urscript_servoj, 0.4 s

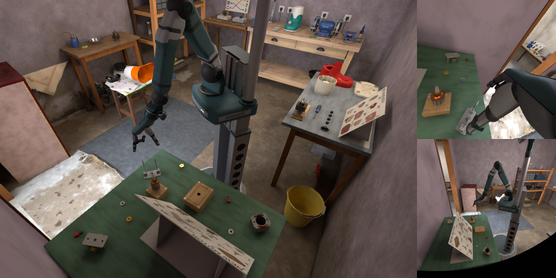R joints -17 23 140 -21 28, 463 154 200, -1 29 -96, 100 -9 -4, 65, tips 15 -9 124, 15 99 126, 6 44 74. Torso joints 788. Base. Camera 508 912 883, -33 -67 -67, -91 42 2
servoj([-0.2973, 0.4058, 2.4479, -0.3736, 0.4923])
rq_move(83)
set_thumb([0.015, -0.009, 0.124])
set_index([0.015, 0.099, 0.126])
set_middle([0.006, 0.044, 0.074])
set_torso([0.788])
set_base([0.000, 0.000, 0.0000])

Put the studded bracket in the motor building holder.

servoj([-0.2926, 0.7894, 2.3881, -0.7574, 0.5242])
rq_move(82)
set_index([0.015, 0.101, 0.125])
set_middle([0.006, 0.043, 0.073])
set_base([0.000, 0.000, -0.0004])
